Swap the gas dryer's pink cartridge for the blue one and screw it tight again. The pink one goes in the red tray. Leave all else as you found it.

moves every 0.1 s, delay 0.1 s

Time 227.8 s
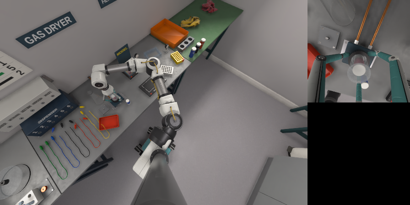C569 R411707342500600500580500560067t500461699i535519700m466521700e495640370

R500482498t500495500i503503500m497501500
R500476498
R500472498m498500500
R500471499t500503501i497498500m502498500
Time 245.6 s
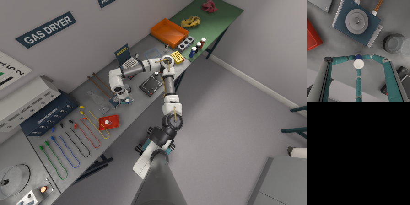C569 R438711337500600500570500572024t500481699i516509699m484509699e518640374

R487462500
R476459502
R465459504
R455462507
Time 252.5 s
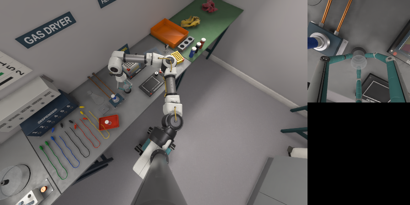C569 R433707370500600500570500572046t500471700i526515700m475515700e522640374

Rt500509497i487493496m512491496
Rt500516495i480489493m520487493
Rt500517495i479488493m522486493
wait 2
R501497499
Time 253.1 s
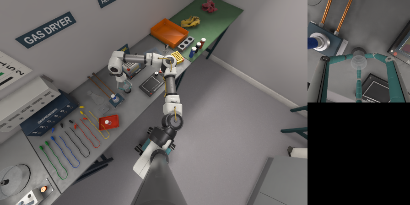C569 R433707370500600500570500572043t500473699i524514699m476515699e521640374

R501493499
R501484499
R500472498e502489498
R500458498e498482497
R499446497
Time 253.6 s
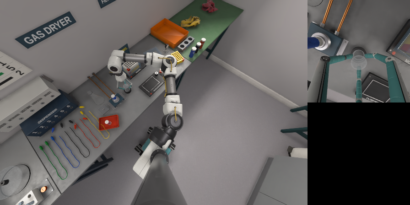C569 R433704370500600500570500572043t500473699i524514699m476515699e522639373

R498440495500498500500
R495439491500496500500
R489446484500491500500
R483454477500487500500
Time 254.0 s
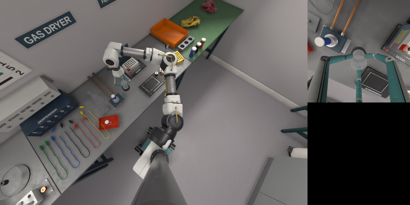C569 R433688369500600500569500573043t500473699i524514699m476515699e520632372

R477466468500481500500
R472475462500478500500
R470481458500475500500
R468484457500474500500m521485493
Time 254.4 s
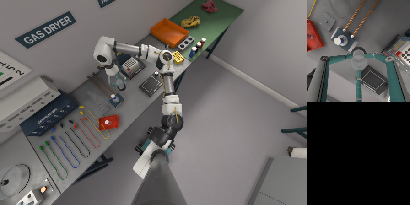C569 R427676362500600500556500583043t500473699i524514699m476515699e512626370

R468486457500474500500e464488489
R470489459500476500500
R474492464500479500500
R480496471500483501500
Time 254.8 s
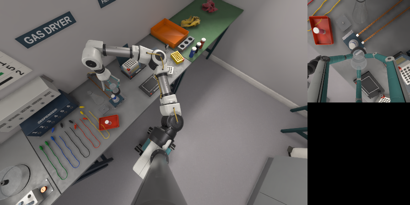C569 R417672350500600500532500595043t500473699i524514699m476515699e501623367

R486500480500488501500
R492503487
hold
R499501496500498500500
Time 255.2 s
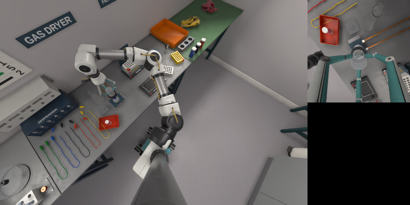C569 R412672343500600500517500598043t500473699i524514699m476515699e495622366

R500500498500499500500
R500499498
hold
hold
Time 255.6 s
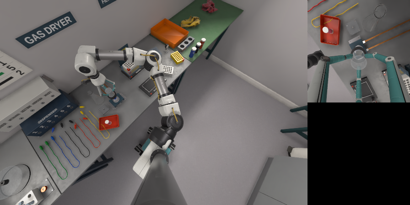C569 R411673342500600500516500599043t500473699i524514699m476515699e494623366

R500501498
R500504499
R500511499
R500518499
R500526499
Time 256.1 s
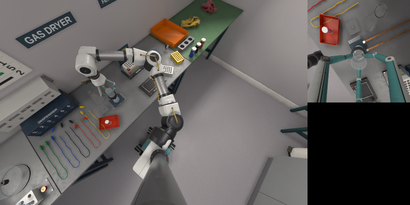C569 R411675342500600500516500599043t500473699i524514699m476515699e494624366

R500532499
R501535499
R500534499
R501531498
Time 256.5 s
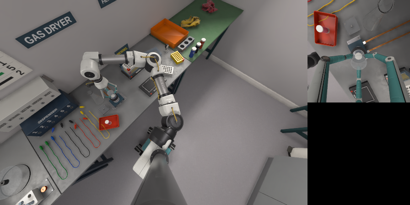C569 R411685343500600500516500599043t500473699i524514699m476515699e495629368

R500526498
R501521498
R500515498
R500510498
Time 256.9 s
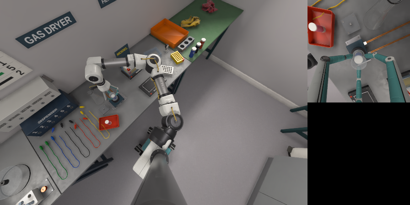C569 R411692343500600500516500599043t500473699i524514699m476515699e495632368

R500506498
hold
hold
R501500499t500512497i484491495m516488495
Rt500504499i495497499m505496499
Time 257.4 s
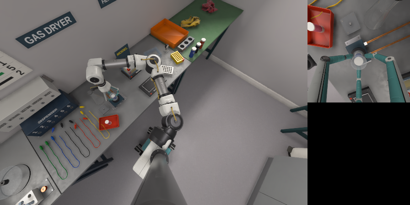C569 R411694343500600500516500599043t500473699i524514699m476515699e495633369

Rt500499500i501500500m500501500
R500500499500498500500t500499500i501501500m499501500
R500501499500495500500t500499500i501501500m499501500
R500502498500491500500t500498500i502501500m498501500
R500504498500486500500t500494500i505503500m495502500e502502501
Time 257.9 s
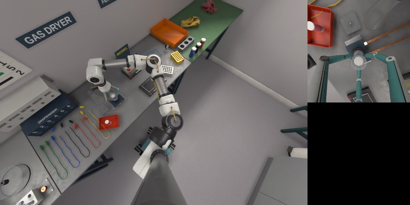C569 R411695343500600500514500599048t500470699i526515699m474516699e495633369

R500507498500481500500t500489500i509505500m491505500e501502501
R501509498500477500500t500488500i510506500m490505500
R500510498500475500500
R501511498501474500500i504502500
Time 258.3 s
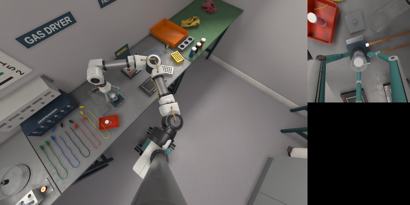C569 R411697343500600500494500600071t500457699i536521699m464521699e495634369

R500511498501474500500
R500512498500476500500
R500514498500479500500
R500515498500484500500
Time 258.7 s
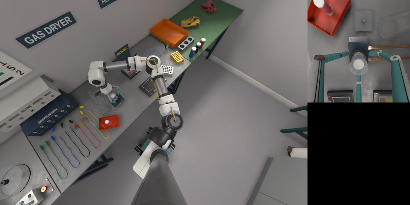C569 R411701342500600500471500596075t500456699i538522699m462522699e495636369

R500516498500488500500t500503500i498499500m502499500
R500514498t500505500i496498500m504497500
R501511498
R501506499t500504500i496497500m504498500
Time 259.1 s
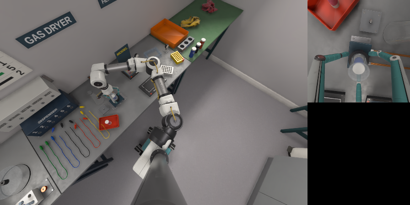C569 R411705342500600500457500590071t500459699i536521699m464521699e495638370

R501502498500502500500t500504500i496497500m500501500
R500501498500512500500t500500501i499500500m501500500
R500501498500525500500t500506499i490495498m510494498
R500501499500543500500t500514497i481490496m520487496
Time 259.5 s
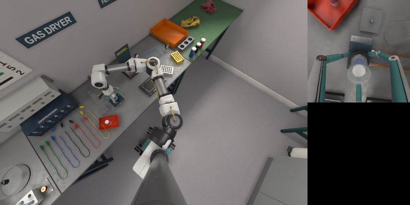C569 R411707342500600500458500591066t500462699i534520700m465521699e495639370

R500500499501558500500t500520495i474486493m526484493e501497500
R500500499501569500500
R500500499501574500500t500518496
R500500499500576500500i474487494e502495500
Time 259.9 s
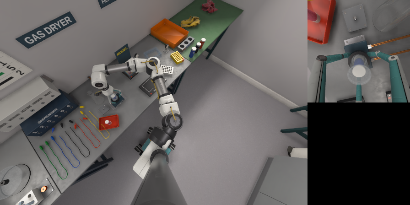C569 R411707342500600500507500600062t500464699i533518699m467520699e495638370

R501500499500576500500
R501500499500576500500
R501500498500577500500
R501500498500577500500i473488494m524484494
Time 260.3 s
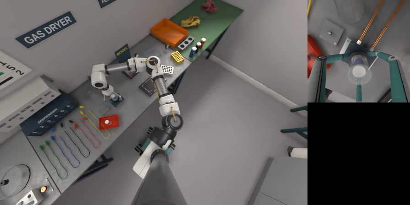C569 R411707342500600500581500558062t500464699i534518699m468520699e496636369

R501500498500577500500
R501500498500576500500e502495500
R501500498500576500500
R501500497500576500500
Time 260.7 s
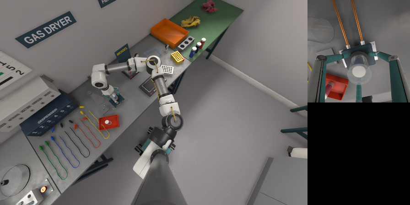C569 R411707342500600500600500492062t500464699i534518699m468520699e496635369

R501499497500577500500i473489494
R501499497500577500500
R500499497500577500500e500494498
R500499497500576500500
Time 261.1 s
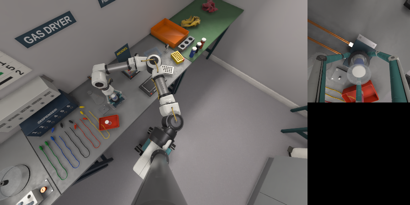C569 R412707342500600500565500424062t500463699i533518699m467519699e497633369

R500499497500576500500
R500500497500576500500
R500499497500576500500
R499499497500577500500e501494499
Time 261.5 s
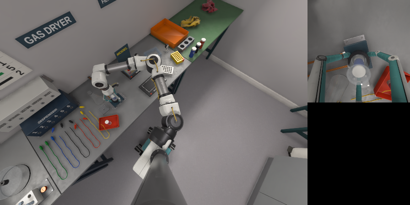C569 R411707342500600500492500400062t500463699i533518699m467519699e496632369

R499499497500575500500
R499499497500567500500
R499499498500555500500i473490494m524486494
R499499498500537500500
